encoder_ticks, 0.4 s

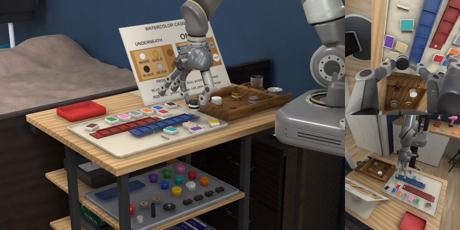R joints -9 16 -11 122 -8 48 -10, 508 0 94, 4 0 -100, 99 -12 4, 32, tips 0 -29 176, 30 114 166, 0 26 178, -30 114 166. Torso joints 704. Camera -444 1458 639, 55 -77 -33, -82 -58 -1
1940,2227,1927,3431,1960,2590,1933,32,0,-29,176,30,114,166,0,26,178,-30,114,166,704

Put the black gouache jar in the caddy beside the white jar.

2047,2203,1882,3440,1958,2612,1806,17,0,-26,175,30,114,166,0,22,178,-30,114,166,704
